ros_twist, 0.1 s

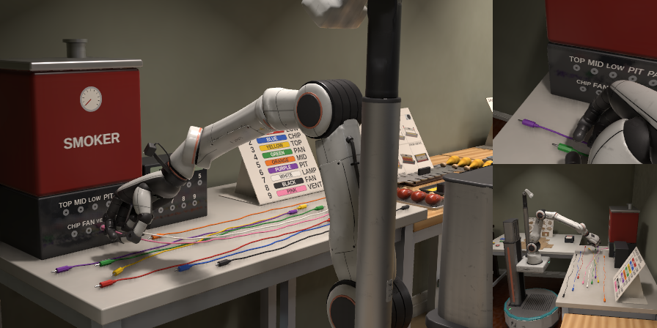R 684 109 55, -5 50 -87, 100 0 -5, 6, tips 24 47 155, 25 87 157, 9 62 105, -14 57 94, -30 55 84. Base. Camera -614 939 522, 71 -68 -18, -69 -72 0

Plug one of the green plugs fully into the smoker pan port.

twist: {linear: {x: 0.042, y: 0.023, z: -0.109}, angular: {x: 0.02, y: 0.03, z: 0.18}}
gripper: {position: 0.005}
thumb: {thumb_x: 0.000, thumb_y: 0.000, thumb_z: 0.000}
index: {index_x: 0.000, index_y: 0.000, index_z: 0.000}
middle: {middle_x: 0.000, middle_y: 0.000, middle_z: 0.000}
ring: {ring_x: 0.000, ring_y: 0.000, ring_z: 0.000}
little: {little_x: 0.000, little_y: 0.000, little_z: 0.000}
cmd_vel: {linear: {x: 0.000, y: 0.000}, angular: {z: 0.00}}
